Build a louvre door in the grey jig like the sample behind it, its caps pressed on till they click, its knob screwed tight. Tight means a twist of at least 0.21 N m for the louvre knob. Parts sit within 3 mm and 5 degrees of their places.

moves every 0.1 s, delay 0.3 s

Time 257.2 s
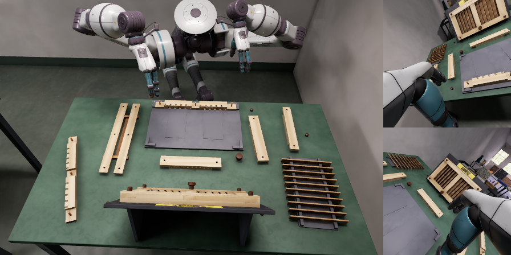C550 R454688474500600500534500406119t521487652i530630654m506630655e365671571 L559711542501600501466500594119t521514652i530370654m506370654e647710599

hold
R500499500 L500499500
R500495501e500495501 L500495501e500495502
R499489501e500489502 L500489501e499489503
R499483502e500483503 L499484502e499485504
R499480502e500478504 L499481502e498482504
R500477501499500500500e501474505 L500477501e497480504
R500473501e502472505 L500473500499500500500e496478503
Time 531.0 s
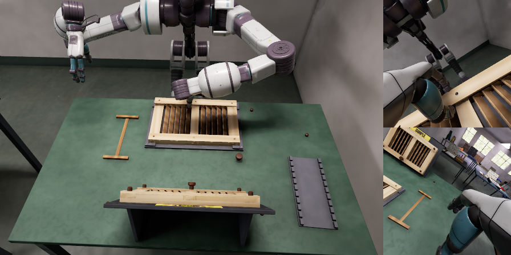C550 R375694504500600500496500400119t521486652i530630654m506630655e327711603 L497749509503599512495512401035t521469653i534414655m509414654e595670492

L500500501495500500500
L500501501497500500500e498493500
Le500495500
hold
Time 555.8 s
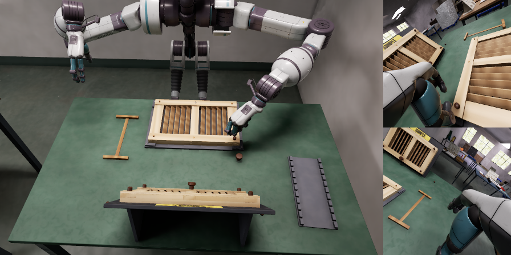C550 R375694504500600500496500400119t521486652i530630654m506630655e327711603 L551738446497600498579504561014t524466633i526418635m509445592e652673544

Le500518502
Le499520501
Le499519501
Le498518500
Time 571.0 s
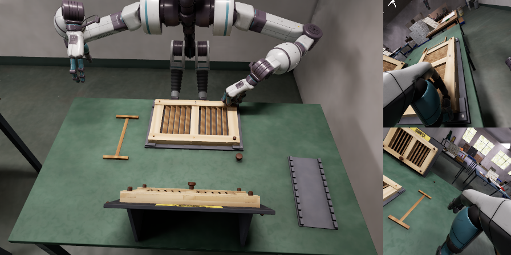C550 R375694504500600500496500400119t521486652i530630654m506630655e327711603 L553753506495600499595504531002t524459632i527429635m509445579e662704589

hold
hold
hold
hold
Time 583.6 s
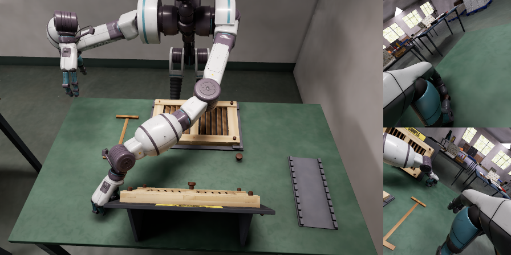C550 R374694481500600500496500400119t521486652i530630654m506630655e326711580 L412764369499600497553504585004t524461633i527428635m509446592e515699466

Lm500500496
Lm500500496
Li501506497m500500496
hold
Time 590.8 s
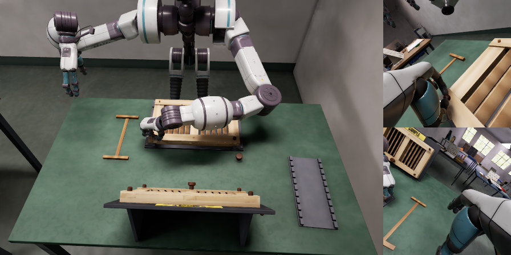C550 R374694481500600500496500400119t521486652i530630654m506630655e326711580 L452753451496600502593504463001t521458632i527429635m509444578e583712471

Lt499500500i496500500
Lt500501500i499499500
Lt500501500
Li500499500
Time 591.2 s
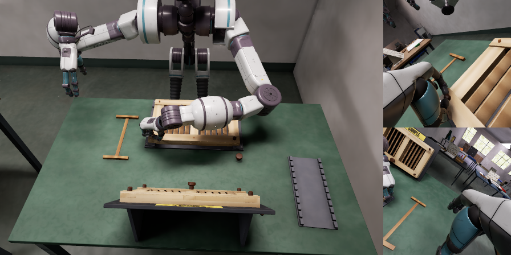C550 R374694481500600500496500400119t521486652i530630654m506630655e326711580 L452753451497600502593504463001t521458632i528429635m509444578e583711471

Lt501503500i500497500
Lt502508501i499491500m500501505
Lt503510501i498488500m500500507
Lt503506501i498488500m500500507
Li499495500m500500508
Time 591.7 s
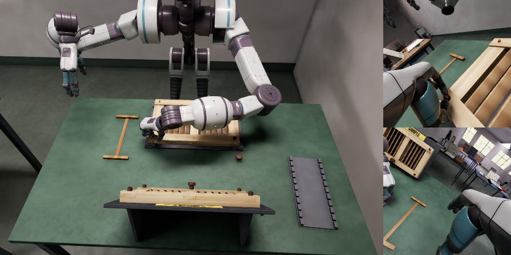C550 R374694481500600500496500400119t521486652i530630654m506630655e326711580 L452754451496600502593504463004t520460633i527427635m509444578e583712471

Lt502500501i500501500m500501508
Lt501499499i500503499
Lt501494498i501507498m500501500
Lt501489496i502510496m500500496
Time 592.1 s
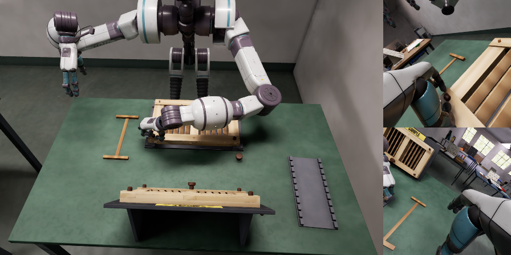C550 R374694481500600500496500400119t521486652i530630654m506630655e326711580 L452753451496600502593504463018t523468633i525414635m509445587e583711471

Lt501490497
L500497500t500494499i500505499m500500496
L500487500t499507503i498493504m500500504
L501475500t499510503i498491504
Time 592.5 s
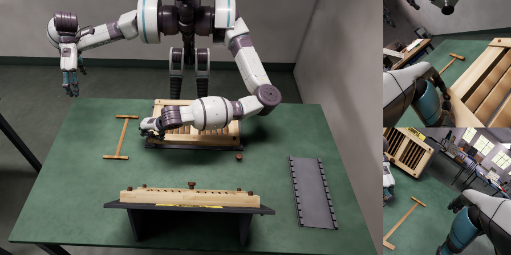C550 R374694481500600500496500400119t521486652i530630654m506630655e326711580 L452754451497600502593504463009t525462631i526421633m509446590e583712471

L507464499500496500500t499509503i499493503
L519462496501490499500t500503501i500498500e522478501
L540472490500483500500t500499500e544480511
L558487487500478500500e562487523
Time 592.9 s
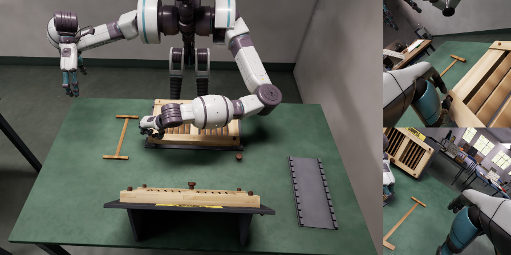C550 R374694481500600500496500400119t521486652i530630654m506630655e326711580 L452749451496600502593504463011t524464633i526420635m509446591e583710470

L568496485500474501500e570493533
L569498485501471501500e570492539
L568499486500469500500
L567499486500468500500
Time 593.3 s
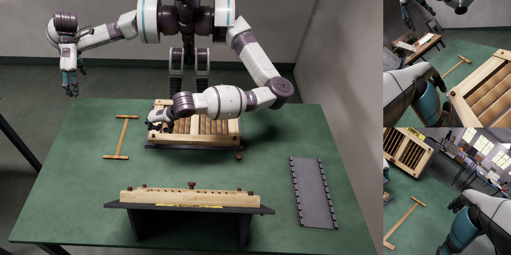C550 R374694481500600500496500400119t521486652i530630654m506630655e326712580 L466738448496600501598504483015t524466634i526418635m509446592e599702475

L567498486500466500500
L568499485500465500500e549487546
L567499485499466500500e543487545
L567499486499466500500e538487544
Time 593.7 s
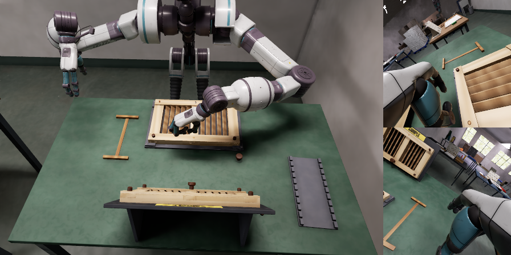C550 R374694481500600500496500400119t521486652i530630654m506630655e326712580 L494737442495600499597505525014t524466633i526418635m509446592e625699492

L567499486500467499500e533489542
L567498485500468499500e528489539
L567499485499471499500e524489537
L567500485499473499500e521489535
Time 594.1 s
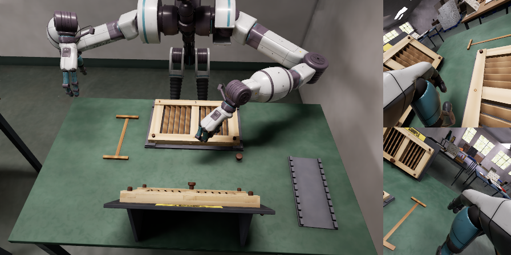C550 R374694481500600500496500400119t521486652i530630654m506630655e326712580 L521737436495600497574505568014t524466633i526418635m509446592e643694511

L567499485499477499500e518488533
L567498485500481499500
L567499484500488499500
L566499481
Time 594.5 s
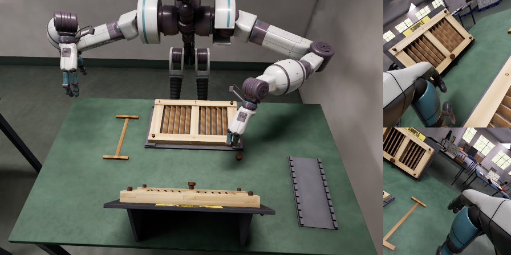C550 R374694481500600500496500400119t521486652i530630654m506630655e326712580 L549736431497600495540506592014t524466633i526418635m509446592e653690527

L563500474
L556500465
L540500451e493502482
L521502441e484507462
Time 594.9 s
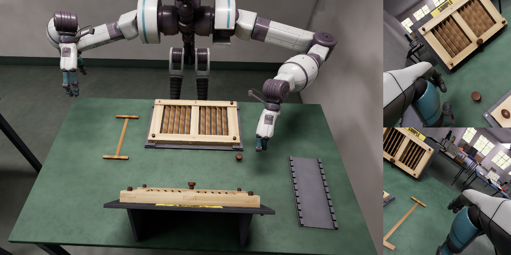C550 R374694481500600500496500400119t521486652i530630654m506630655e326712580 L576736425499600495522506597014t524466633i526418635m509446592e659685540

L498502435
L481504435
L469504438
L464503440499499499500e460511442
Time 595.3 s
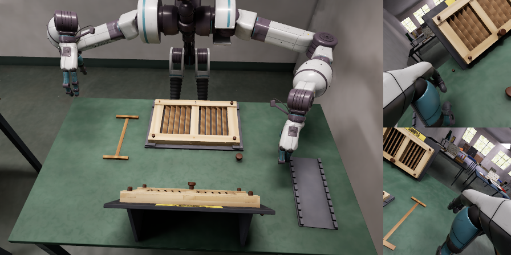C550 R374693481500600500496500400119t521486652i530630654m506630655e326711580 L593735407498600495522505597014t524466633i526418635m509446592e657686535

L462502441e457507444
L463503442e455506448
L467512451e459508458
L474519462
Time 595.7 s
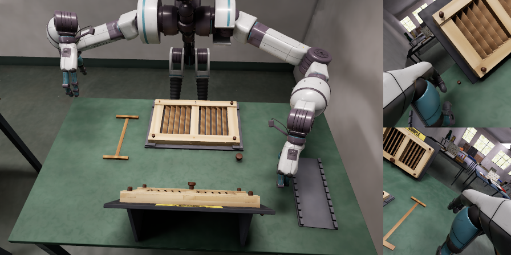C550 R374694481500600500496500400119t521486652i530630654m506630655e326711580 L585737382498600496522504597014t524466633i526418635m509446592e644692511

L484526477
L492530489
L497531497
L499527499
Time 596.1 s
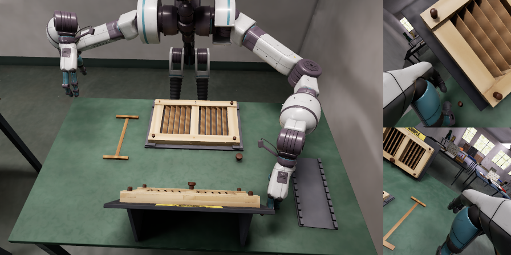C550 R374694481500600500496500400119t521486652i530630654m506630655e326711580 L572741361499600496522504598014t524466633i526418635m509446592e627695493

L499516500
hold
hold
hold
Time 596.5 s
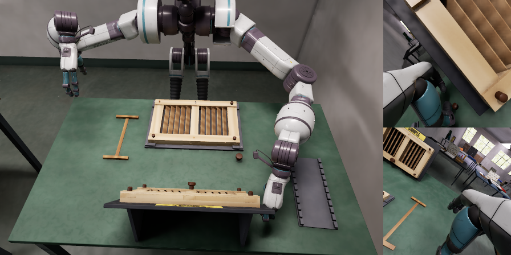C550 R374694481500600500496500400119t521486652i530630654m506630655e326711580 L571753358499600495522505598014t524466633i526418635m509446592e624700491

hold
hold
L502509501
L503518502e502504503
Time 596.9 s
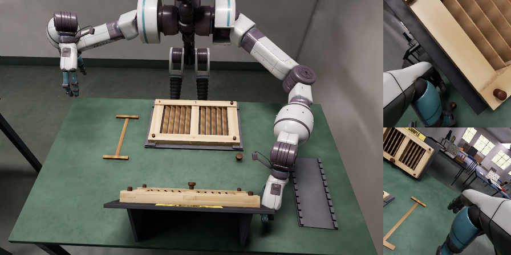C550 R374694481500600500496500400119t521486652i530630654m506630655e326711580 L570754359499600495522506597014t524466633i526418635m509446592e624701492

L503524502
L502521501
L500513500
hold
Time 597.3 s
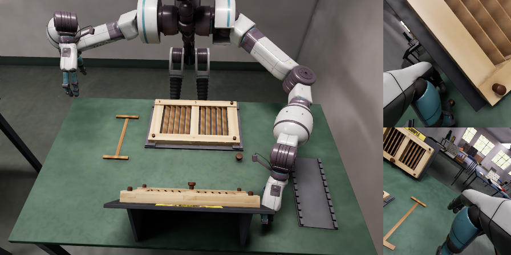C550 R374694481500600500496500400119t521486652i530630654m506630655e326711580 L571759359499600495522505597014t524466633i526418635m509446592e624702492

hold
hold
hold
L501502500
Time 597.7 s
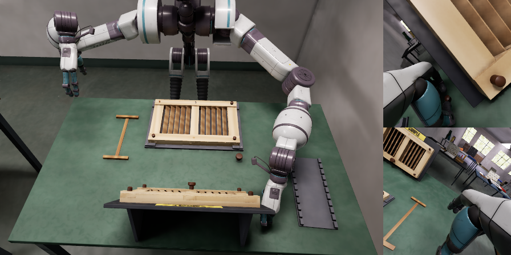C550 R374694481500600500496500400119t521486652i530630654m506630655e326711580 L571763359499600495522505597014t524466633i526418635m509446592e624704492

L500503500
L500505500
L500505500
L500505500
L500505500
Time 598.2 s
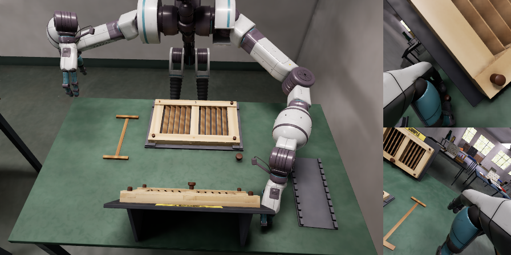C550 R374694481500600500496500400119t521486652i530630654m506630655e326711580 L571764359499600495522506597014t524466633i526418635m509446592e624704492

L500506500
L500500500
hold
hold
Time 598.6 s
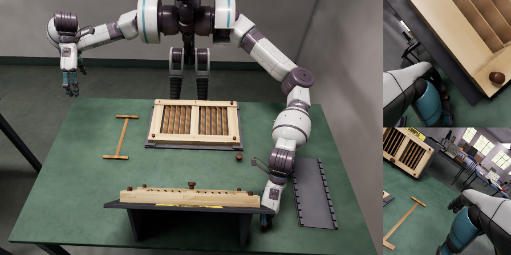C550 R374694481500600500496500400119t521486652i530630654m506630655e326711580 L571765359499600494522506597014t524466633i526418635m509446592e624705492

hold
hold
hold
hold
L500499500
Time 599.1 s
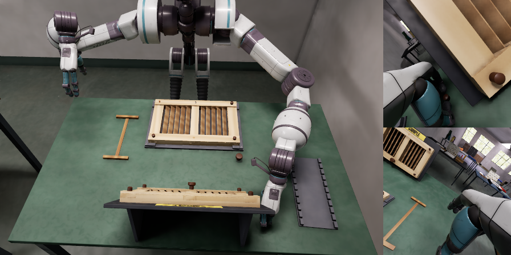C550 R374694481500600500496500400119t521486652i530630654m506630655e326711580 L571765359499600495522505597014t524466633i526418635m509446592e624705492

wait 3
Lt500499500i500501500
Lt500496500i500505500
hold
Lt500496500i500505500
Li501505500
